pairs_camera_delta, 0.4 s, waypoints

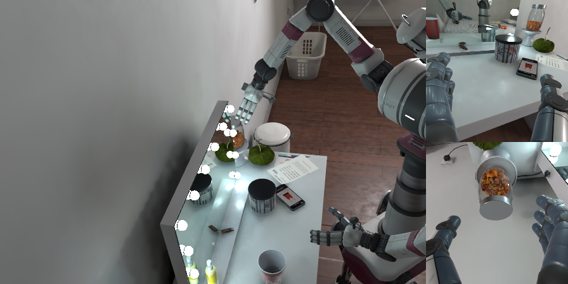R 145 -141 1776, -30 67 68, -28 62 -73, 110, tips 0 -65 145, 23 63 147, 0 63 147, -23 63 147. L 413 303 1476, -78 -24 57, 60 -55 58, 126, tips 0 76 145, 23 -73 147, 0 -74 147, -23 -74 147. Camera 1309, -11 -78 -62

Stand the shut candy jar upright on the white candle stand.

R: position x=+27 y=-5 z=-14 rotation rx=+1.9 ry=-4.5 rz=+5.5 grip=-1 index index_x=+0 index_y=+0 index_z=+0 middle middle_x=+0 middle_y=+1 middle_z=+0 ring ring_x=+0 ring_y=+0 ring_z=+0 | L: position x=+0 y=+0 z=+0 rotation rx=+0.0 ry=+0.0 rz=-0.1 thumb thumb_x=+0 thumb_y=+0 thumb_z=+0 index index_x=+0 index_y=-1 index_z=+0 middle middle_x=+0 middle_y=+1 middle_z=+0 ring ring_x=+0 ring_y=+0 ring_z=+0
